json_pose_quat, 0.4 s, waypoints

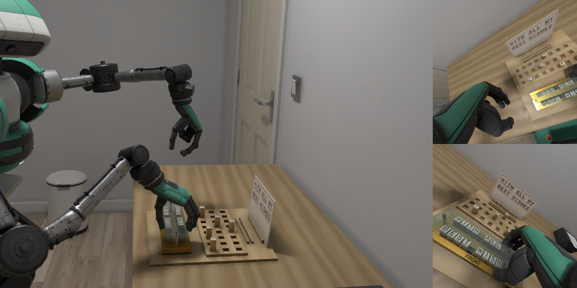R 505 -61 61, 1 6 -100, 100 8 1, 53, tips 16 12 124, 21 81 125, 4 80 126, -12 80 121, -28 76 109. L 517 165 201, -45 -12 -88, -86 -21 47, 26, tips 15 -26 124, 24 -67 126, 6 -67 125, -10 -40 66, -21 -39 60. Base. Camera 470 -1180 579, 11 96 -26, 99 -11 4
{"right": {"position": [0.505, -0.061, 0.061], "rotation": [0.016, -0.679, -0.734, -0.025], "gripper": 0.053, "thumb": [0.016, 0.012, 0.124], "index": [0.021, 0.081, 0.125], "middle": [0.004, 0.080, 0.126], "ring": [-0.012, 0.080, 0.121], "little": [-0.028, 0.076, 0.109]}, "left": {"position": [0.517, 0.165, 0.201], "rotation": [0.193, 0.764, -0.598, -0.146], "gripper": 0.026, "thumb": [0.015, -0.026, 0.124], "index": [0.024, -0.067, 0.126], "middle": [0.006, -0.067, 0.125], "ring": [-0.010, -0.040, 0.066], "little": [-0.021, -0.039, 0.060]}, "base": [0.000, 0.000, 0.000]}

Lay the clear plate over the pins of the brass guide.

{"right": {"position": [0.505, -0.061, 0.068], "gripper": 0.067, "thumb": [0.016, 0.004, 0.124], "index": [0.021, 0.090, 0.125], "middle": [0.004, 0.089, 0.126], "ring": [-0.012, 0.090, 0.121], "little": [-0.028, 0.090, 0.109]}, "left": {"index": [0.024, -0.068, 0.126], "little": [-0.021, -0.039, 0.059]}}
